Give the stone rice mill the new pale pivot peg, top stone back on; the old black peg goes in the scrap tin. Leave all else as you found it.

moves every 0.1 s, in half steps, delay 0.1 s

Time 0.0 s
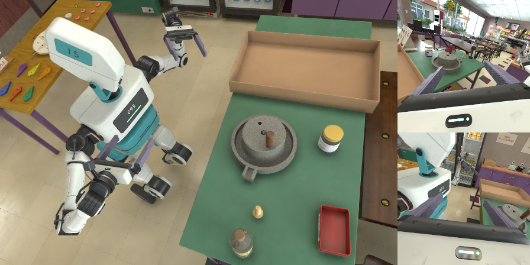C558 R407694365523531592597496477128e340727303 L454706471537517408416463460128e422769541

hold
R500496500 L500496500
R500488500e500488500 L500488500e500488500
R500478500e498476500 L500476500e498478499
R500468500e498466500 L500466500e498468499
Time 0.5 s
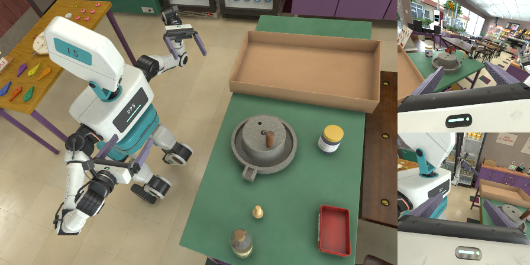C558 R407692365523531592597496477128e340726303 L454704471537516408416463460128e422768541

R500458500e502458500 L500458500e502458501
R500448500e506454500 L500450500e506448507
R500452500e504456501 L500454500e503454503
R500458500e500458500 L500458500e502458500
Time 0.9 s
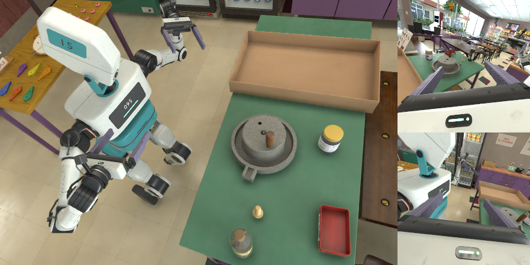C558 R407683365523531592597496477128e341717303 L454695471537517408416463460128e423759541

R500460500e500460500 L500458500e500460500
R500458500e500460500 L500458500e500460500
R500460500e500460500 L500460500e500460500
R500462500e498462500 L500462500e500462498
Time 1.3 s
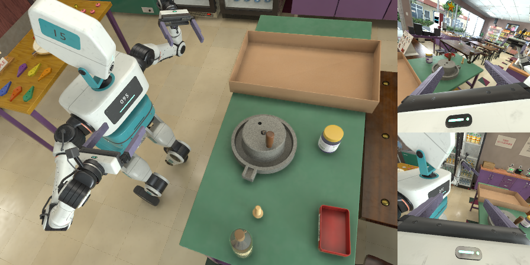C558 R407672365523531592597496477128e341708303 L454685471537517408416463460128e423749542

R500462500e498460500 L500462500e498462499
R500460500e498460500 L500462500e498462499
R500458500e500458500 L500458500e500458500
R500456500e500458500 L500456500e502456501
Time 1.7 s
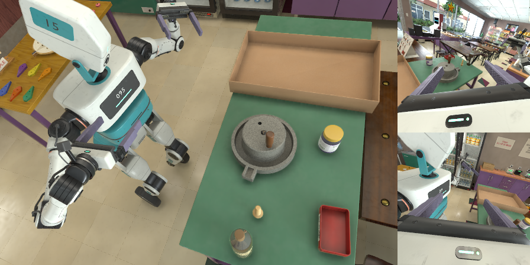C558 R407663365523531592597496477128e341699303 L454676471537517408416463460128e423740541

R500462500e500460500 L500460500e500460500
R500462500e500462500 L500462500e500462498
R500460500e500460500 L500460500e500462498
R500462500e498460500 L500462500e498462499
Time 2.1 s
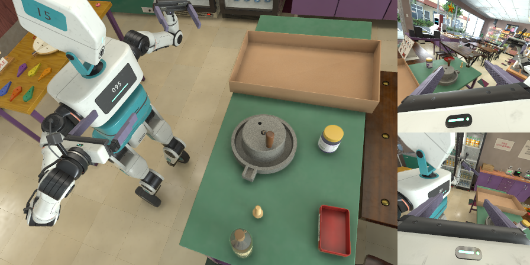C558 R407654365523531592597496477128e341690303 L454667471537517408416463460128e423731541

R500470500e494464500 L500470500e495470495
R500480500e494474500 L500480500e494480493
hold
L500498500
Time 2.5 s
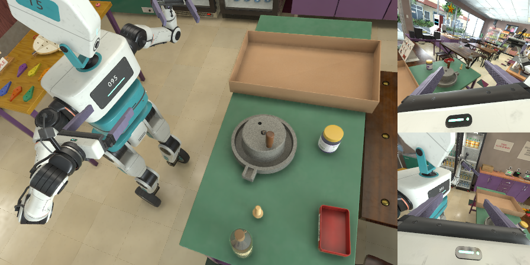C558 R407648365523531592597496477128e340682303 L454661471537517408416463460128e422724541

hold
hold
R500498500
hold
B506500500
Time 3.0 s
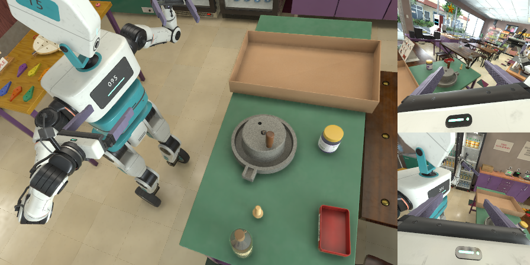C558 R407648365523531592597496477128e340682303 L454661471537517408416463460128e422724540

B516500499
B528500499
B540500498
B549500498
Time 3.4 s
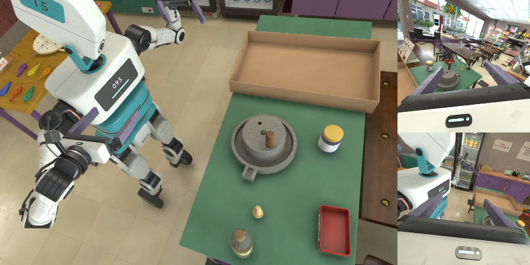C558 R414648361523531592597496477128e345682300 L461661466537516408416463460128e428724537

B556500497
B561500497
B563500497
B562500497
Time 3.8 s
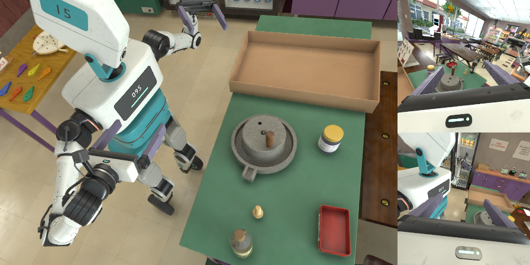C558 R435648346524531592597496476128e365682287 L484661452536517408416463461128e449724524

B559500497
B554499498
B546499498
B537500498
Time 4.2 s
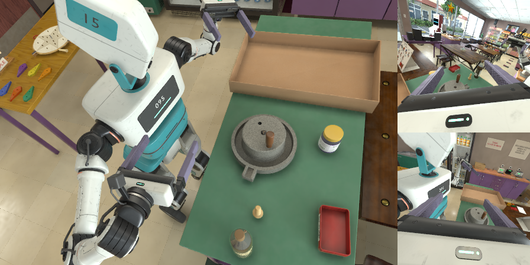C558 R456648332524531592597496475128e386682273 L506661437535517408415463461128e473724509

B526500499
B514500500
hold
hold
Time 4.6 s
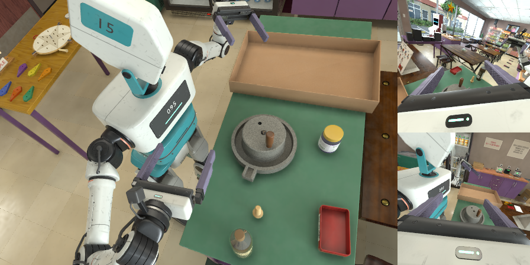C558 R465648326525531592597496475128e396682266 L515661431535517408415463462128e483724502

hold
hold
hold
hold
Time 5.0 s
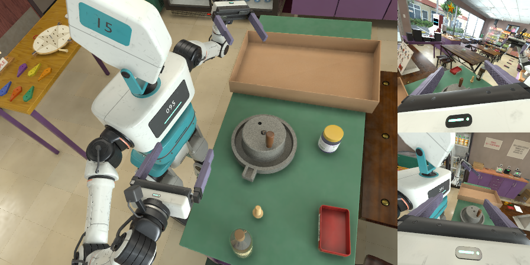C558 R464648327525531592597496475128e396682266 L514661432535517408415463462128e483724502

hold
R508516506498502500500 L505516495503506497500
R517536516495504503500 L509536487507512494500
R527558524493506504500 L514556482513520493500
R535576530491508504500 L517572479516526490500
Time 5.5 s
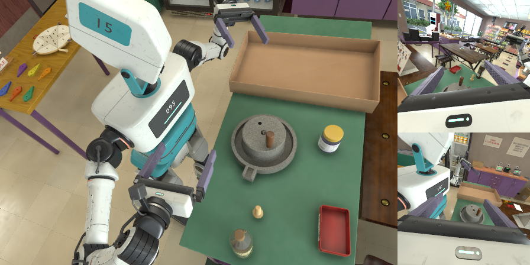C558 R466652328526533591596497474128e396683266 L515665430531518407413466465128e482726500

R538584536489508507500 L519580477518528489500
R539586538487508507500 L521584476518530489500
R541588537487510507500 L521584476519530487500
R541590537489510507500 L521584478519528487500
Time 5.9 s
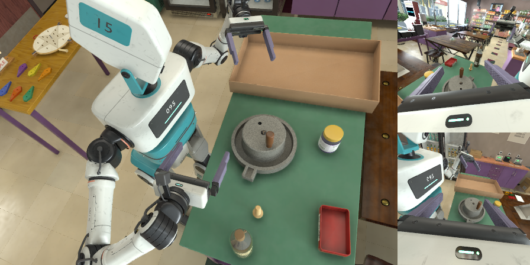C558 R474670336529542586595499468128e396688267 L519682425511528405404477482128e481731496

R538588536489510505500 L521584478519528487500
R540588535487510505500e517512504 L521586478519530487500
R541588537487510507500e524510504 L521584478519530487500e515484509
R541588537487510507500 L522584480520528489500e513466528
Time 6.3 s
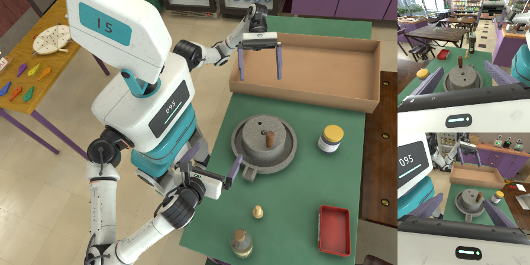C558 R483690344533551579592500461128e399692268 L524701420493541409401488502128e483731495

R538588536489510505500 L522584480517528487500e521462526
R538588536489510505500 L524586481517528487500
R540588535487510507500 L524584481519528487500
R540588535487510507500 L524584481519528487500
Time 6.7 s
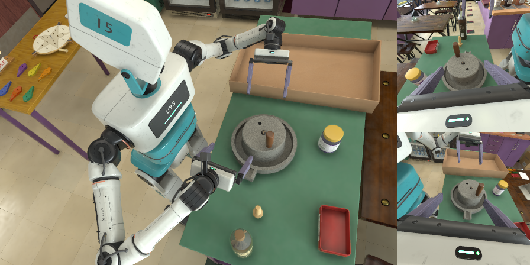C558 R492710353536559572589501455128e406696270 L528720415477554419403495524128e488724499

R538586536487510507500 L524584481519530487500
R538586536487510505500 L524582481517528487500
R540588535489510505500 L525576483515526488500
R538586534489510507500 L521564486514522488500
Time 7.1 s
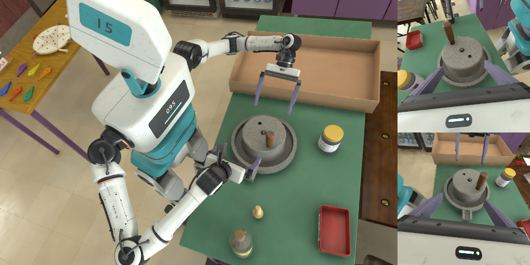C558 R500730361537568563586501448128e417701274 L534739411465568435411499546128e499718496

R532576529489508505500 L514546488510516491500
R527562524491506504500 L508530492507510494500
R519542518495506503500 L505516497
R511526512496504501500 L504508499501502498500
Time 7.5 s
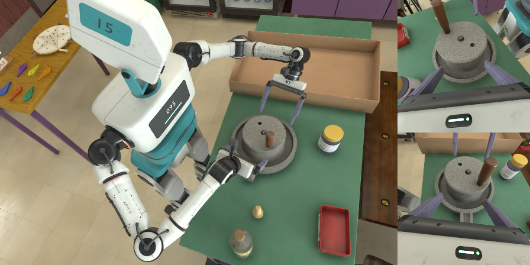C558 R508747368538574556582501443128e427706281 L537750409461575446418500558128e506719489

R505514505
R503508503498500500500
R502504501
hold
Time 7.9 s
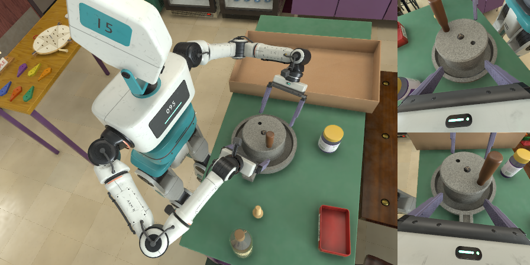C558 R510751370538575554582500442128e429708283 L538751408462575447419500559128e506719489

hold
hold
hold
R508506515 L488506486
R516512529 L477512475e493516489
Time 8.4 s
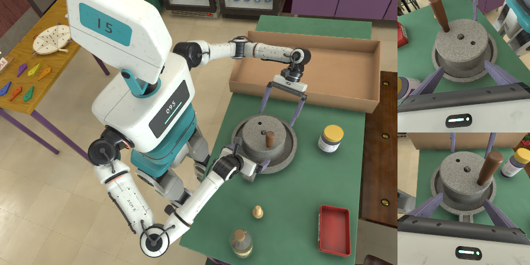C558 R510751370538576553582500442128e429708283 L537751408462575447419500558128e506719489

R518510530 L477512473
R517504525 L481506476
R516502521 L484502477
R517500525 L483498473
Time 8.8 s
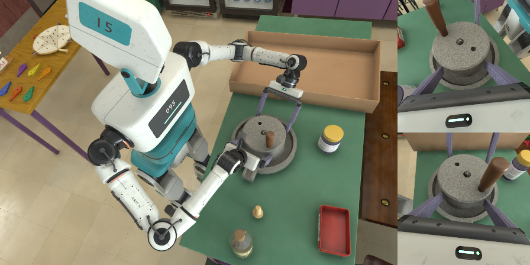C558 R513753375538576553581500442128e434709287 L533753404462576448419500559128e505722487

R521494532 L479494466
R524488537 L475488461
R525478539 L473480459
R525470539 L473470459
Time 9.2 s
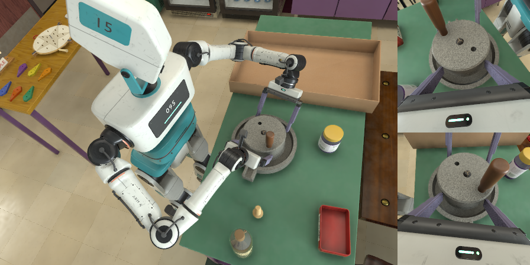C558 R513753375535579550582501442128e436708288 L533753404465580451419500559128e506721487

R500500500502500500500 L500500500498500500500
hold
hold
hold
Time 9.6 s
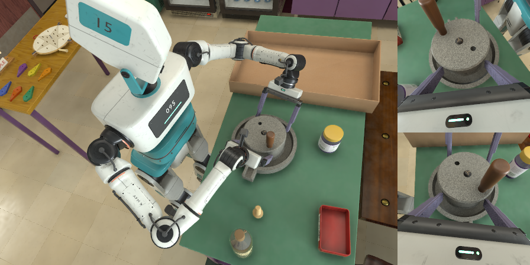C558 R513753375535580550582501442128e437707289 L533753404466581452419500559128e506720487

hold
R504502507505500497500 L497500495497500503500
R508500515507500494500 L494500491495500505500
R509496520505500495500 L490500486493500506500
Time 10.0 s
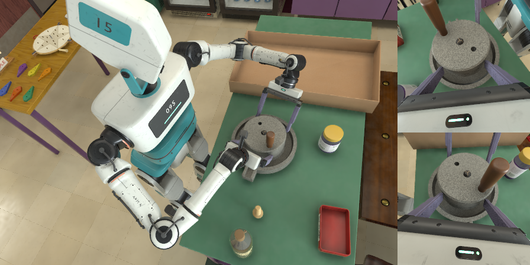C558 R513753375536578552581501442128e436708288 L533753403464579450419500559128e506720487

R512492524505500495500 L487500481493500506500
R513488526 L484496479493500506500
R513486526 L484490477493500506500
L484488477e499514488
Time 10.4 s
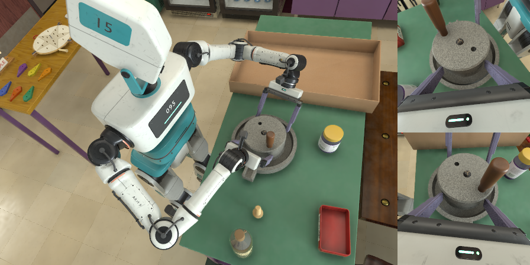C558 R513753375536578551582501442128e436708288 L533753403463578449419500558128e505721487

L483486475
hold
hold
hold
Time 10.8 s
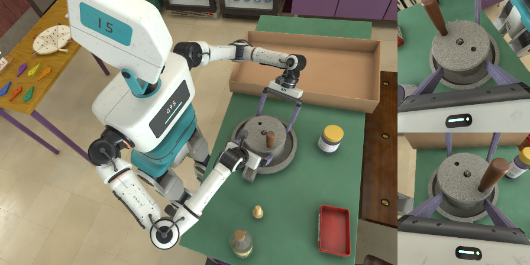C558 R513753375535579551582501442128e436708288 L533753403464579450419500558128e505722487

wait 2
R515476527 L483478475
R515468527508502492500 L483472475
R516460529 L484466477
R518452530509500487500 L484466477
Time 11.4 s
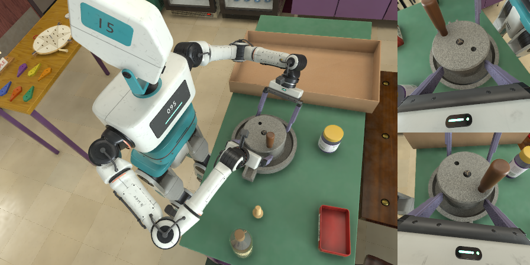C558 R513753375534579550581502442128e437707288 L533752403464579451419499559128e506721487

R520452528 L484470477
R518458529 L484476477
R518462529
L483480475
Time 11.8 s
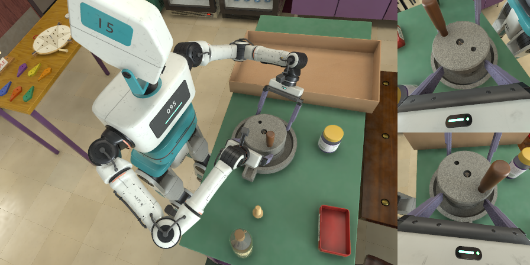C558 R513751375534580550581502442128e438706288 L533750403464579451419499559128e507720487

hold
hold
hold
R518452529509500485500 L484470477485500508500
R515438527505500486500 L484458477484500508500
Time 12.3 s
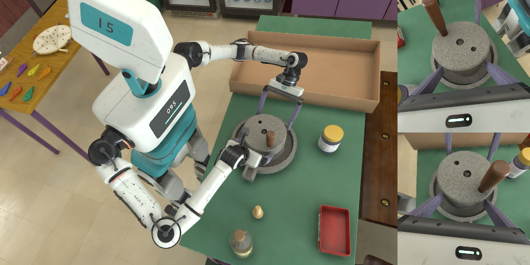C558 R513750375533580550581502442128e438706288 L533749403463579451419499559128e507720486

R515426527 L484446479483500506500e505488505
R513420526509500487500 L484436479e513474509
R512414524509500487500 L484426479e517474502
R511412520 L484422477
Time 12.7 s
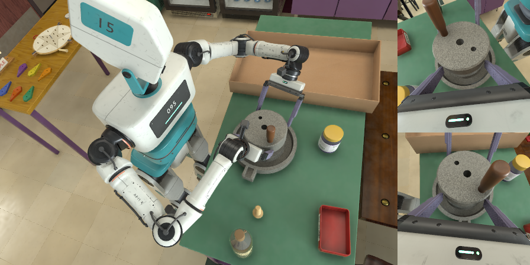C558 R513741375533582547581501442128e441701289 L533741403463577448419500559128e508716488

R500422508 L473432466
R485434491509502487500 L460444450e517490485
R473452474509504487500 L446460433489502507500e516492483
R464464464509504487500 L439472423489502507500
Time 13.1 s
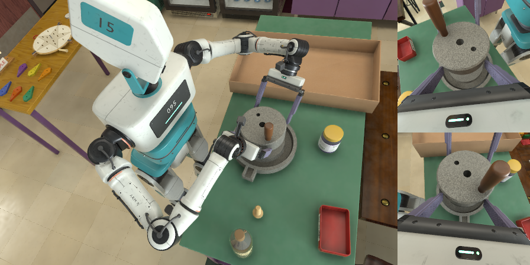C558 R510731371534581547581500441128e439695286 L530731399462577448420501559128e512712487

R460474459509504487500 L433478418489502507500
R462474458507504488500 L433478418489504507500
R462476458507506488500 L434478420
R462476458 L434480420489504507500
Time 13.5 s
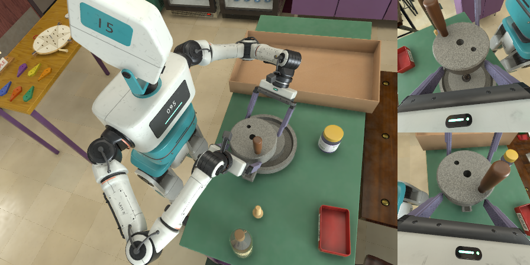C558 R499731357536581546580499439128e425696276 L519730385461577450421500561128e516714480

R462476458510506491500 L433480418489504505500
R462480458510506491500 L432480418486504503500
R462486458510506491500 L432486420486504503500
R465494459511508493500 L433494422486504503500
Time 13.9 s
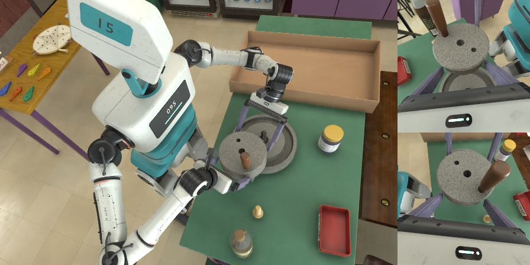C558 R487732344537581545578498438128e407696270 L509730371459577451422498563128e520717468

R467502461 L434502422486504503500
R470506462 L435506424485504504500
R471510466510506491500 L435512426485504504500
R471516468510508491500 L434516428
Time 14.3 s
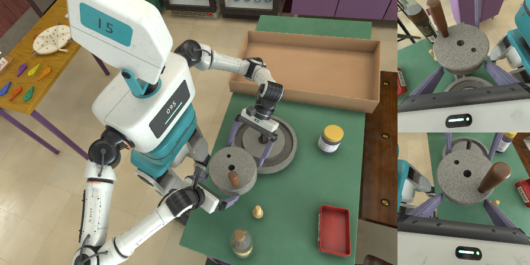C558 R477738331538581544577498437128e387695268 L499735358458577452423498564128e520721456

R472518470 L435518430486504503500e477536450
R476516469511506493500 L436518430486504503500
R481520476511506493500 L440522435485504504500
R488526485 L444526444
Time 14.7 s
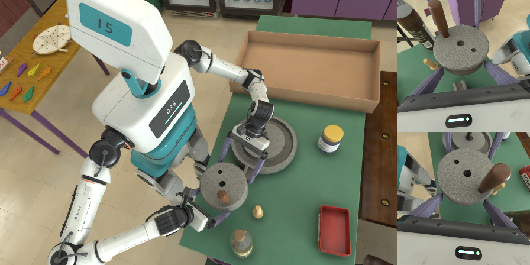C558 R467747320539581543576498435128e370691270 L489744346457577453424498565128e517727446

R500530500511506493500 L454532458
R512530514 L465536468
R520526522 L471532476
R523518525512506491500 L474526480
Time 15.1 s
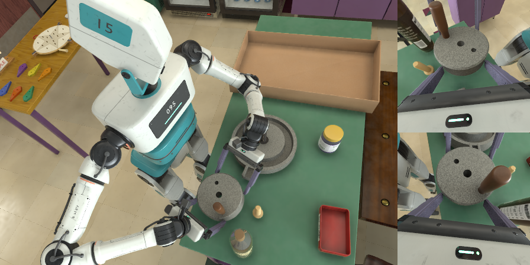C558 R464760315538582542576498435128e365691272 L486756342457577453424498566128e513732443

R523506527 L474514480
R523496527 L472504480
R521494524513504493500 L475502482486502503500
R516504523 L473506482489502505500
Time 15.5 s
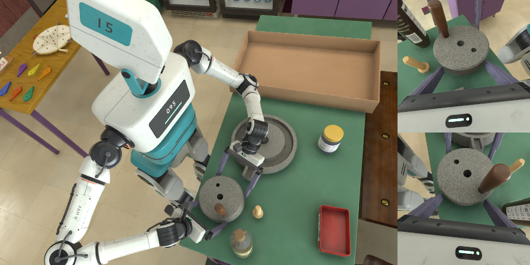C558 R464766316539581543576498435128e366693272 L486763342457577453425498566128e511734445

R514504521 L470498481
hold
L468486479485502500500
hold
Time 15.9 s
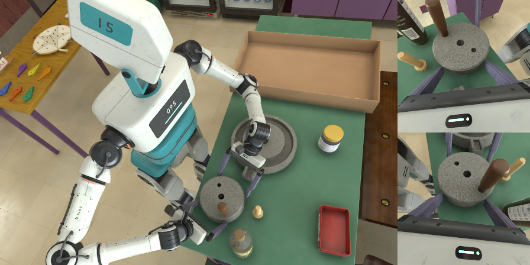C558 R464766316539580546576501435128e366694272 L486765343455577454425495566128e510734446

R510500516 L470486481
R504502507504506493500 L482488488
R495506497506504490500 L496492499485502498500
R487506491506504492500 L506496507
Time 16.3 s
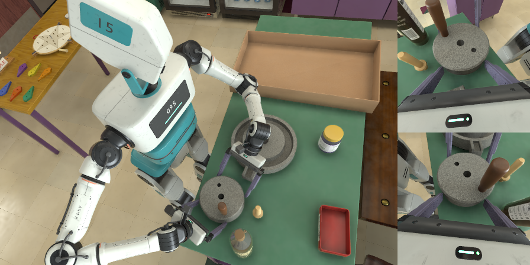C558 R464767316541578548576501435128e365694272 L486765343454576453425495566128e510734446

R484504486505504495500 L514498515491502496500
R491502490 L516502513
R496500493501500498500 L510502508
L505502503
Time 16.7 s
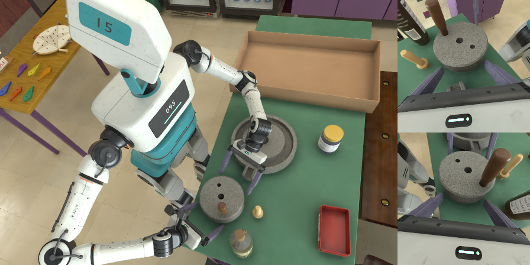C558 R462768314544575550575500433128e362692273 L488765345455574450426499567128e510734450

L502500500
hold
hold
hold
L509482512
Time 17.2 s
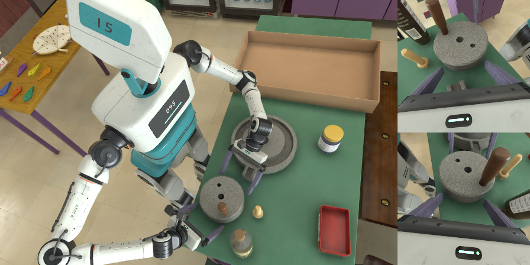C558 R461768314544574550575500434128e361692273 L489766345455574450426500567128e510734451

L521464524
R500500500 L534446537502500500500e518478520
L543432547500500500460
L550430559499498502460
